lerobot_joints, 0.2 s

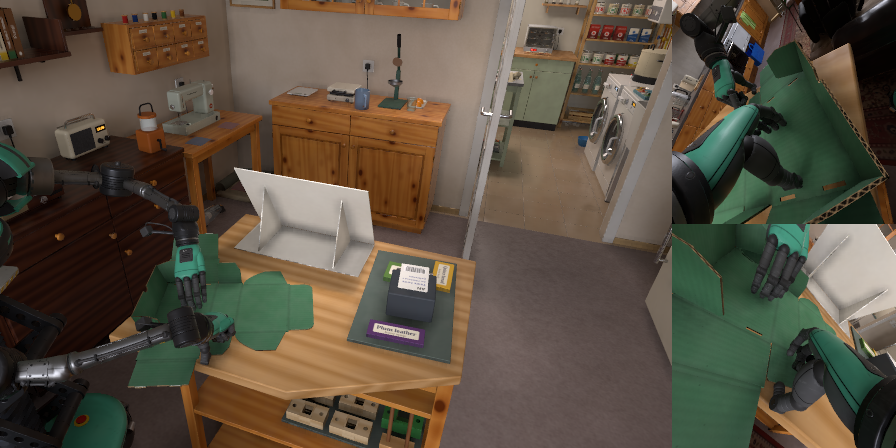R joints 63 28 -41 60 86 -74 -64, 624 -150 0, 7 10 -99, 24 96 12, 29, tips 16 16 107, 16 77 108, 6 44 74, -10 40 66, -22 39 60. L joints 78 35 -76 86 96 -58 -45, 540 32 16, 10 -2 -100, -8 100 -3, 84, tips 12 6 123, 23 -92 125, 4 -94 125, -13 -95 122, -27 -94 107. Torso joints 229. Base. Camera 801 -950 791, 11 86 -49, 99 -11 3
{"right_j1.pos": 62.9, "right_j2.pos": 28.1, "right_j3.pos": -40.6, "right_j4.pos": 60.4, "right_j5.pos": 85.5, "right_j6.pos": -74.4, "right_j7.pos": -63.9, "right_grip.pos": 30, "right_thumb_x.pos": 16.3, "right_thumb_y.pos": 16.0, "right_thumb_z.pos": 107.1, "right_index_x.pos": 16.1, "right_index_y.pos": 76.6, "right_index_z.pos": 107.5, "right_middle_x.pos": 6.4, "right_middle_y.pos": 43.6, "right_middle_z.pos": 74.4, "right_ring_x.pos": -9.8, "right_ring_y.pos": 40.1, "right_ring_z.pos": 66.2, "right_little_x.pos": -21.6, "right_little_y.pos": 38.9, "right_little_z.pos": 59.7, "left_j1.pos": 78.3, "left_j2.pos": 35.5, "left_j3.pos": -76.3, "left_j4.pos": 85.8, "left_j5.pos": 95.8, "left_j6.pos": -57.9, "left_j7.pos": -45.1, "left_grip.pos": 87, "left_thumb_x.pos": 11.9, "left_thumb_y.pos": 5.7, "left_thumb_z.pos": 123.3, "left_index_x.pos": 22.7, "left_index_y.pos": -91.6, "left_index_z.pos": 125.0, "left_middle_x.pos": 4.0, "left_middle_y.pos": -94.1, "left_middle_z.pos": 125.4, "left_ring_x.pos": -12.6, "left_ring_y.pos": -95.2, "left_ring_z.pos": 121.8, "left_little_x.pos": -27.4, "left_little_y.pos": -94.1, "left_little_z.pos": 107.4, "t1.pos": 229.1, "forward.pos": 0.0, "left.pos": 0.0, "turn_left.pos": 0.0}

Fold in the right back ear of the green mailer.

{"right_j1.pos": 63.6, "right_j2.pos": 27.3, "right_j3.pos": -40.7, "right_j4.pos": 59.1, "right_j5.pos": 85.6, "right_j6.pos": -74.5, "right_j7.pos": -64.2, "right_grip.pos": 28, "right_thumb_x.pos": 17.1, "right_thumb_y.pos": 18.8, "right_thumb_z.pos": 106.0, "right_index_x.pos": 16.1, "right_index_y.pos": 76.7, "right_index_z.pos": 107.6, "right_middle_x.pos": 6.4, "right_middle_y.pos": 44.1, "right_middle_z.pos": 74.0, "right_ring_x.pos": -9.8, "right_ring_y.pos": 40.1, "right_ring_z.pos": 66.2, "right_little_x.pos": -21.0, "right_little_y.pos": 38.9, "right_little_z.pos": 60.1, "left_j1.pos": 76.8, "left_j2.pos": 34.8, "left_j3.pos": -77.1, "left_j4.pos": 84.0, "left_j5.pos": 95.3, "left_j6.pos": -56.6, "left_j7.pos": -46.2, "left_grip.pos": 71, "left_thumb_x.pos": 15.4, "left_thumb_y.pos": 0.9, "left_thumb_z.pos": 124.4, "left_index_x.pos": 20.9, "left_index_y.pos": -93.0, "left_index_z.pos": 125.3, "left_middle_x.pos": 4.0, "left_middle_y.pos": -93.5, "left_middle_z.pos": 125.4, "left_ring_x.pos": -12.7, "left_ring_y.pos": -95.3, "left_ring_z.pos": 121.8, "left_little_x.pos": -28.2, "left_little_y.pos": -96.3, "left_little_z.pos": 106.6, "t1.pos": 228.1, "forward.pos": 0.1, "left.pos": 0.0, "turn_left.pos": 0.0}
